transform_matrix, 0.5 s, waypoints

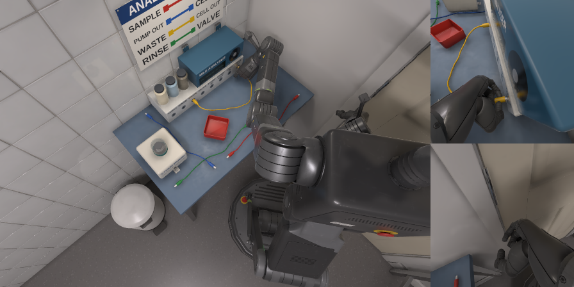R 360 -84 131, 64 30 -70, 25 -95 -18, 9, tips 17 30 106, 18 64 107, 6 44 74, -10 40 66, -22 39 60. L 579 346 29, 57 23 -79, 76 -49 42, 0, tips 11 -42 103, 18 -62 106, 7 -45 62, -10 -43 56, -22 -41 51. Base. Camera -196 338 958, 37 6 -93, 18 -98 1
right matrix: 0.723 0.254 0.643 0.360 0.066 -0.951 0.302 -0.084 0.688 -0.176 -0.704 0.131; gripper: 0.009; thumb: 0.017 0.030 0.106; index: 0.018 0.064 0.107; middle: 0.006 0.044 0.074; ring: -0.010 0.040 0.066; little: -0.022 0.039 0.060
left matrix: 0.294 0.764 0.575 0.579 0.839 -0.494 0.228 0.346 0.458 0.415 -0.786 0.029; gripper: 0.000; thumb: 0.011 -0.042 0.103; index: 0.018 -0.062 0.106; middle: 0.007 -0.045 0.062; ring: -0.010 -0.043 0.056; little: -0.022 -0.041 0.051
base: 0.000 0.000 0.000

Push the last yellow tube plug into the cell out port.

right matrix: 0.723 0.254 0.642 0.360 0.068 -0.951 0.300 -0.083 0.688 -0.173 -0.705 0.130; middle: 0.006 0.044 0.075; ring: -0.010 0.040 0.065; little: -0.021 0.039 0.060
left matrix: 0.293 0.757 0.584 0.585 0.835 -0.500 0.228 0.357 0.465 0.421 -0.779 0.033; thumb: 0.023 -0.066 0.082; index: 0.027 -0.028 0.081; middle: 0.007 -0.044 0.063; ring: -0.011 -0.042 0.056; little: -0.022 -0.042 0.051
base: 0.000 0.000 -0.001
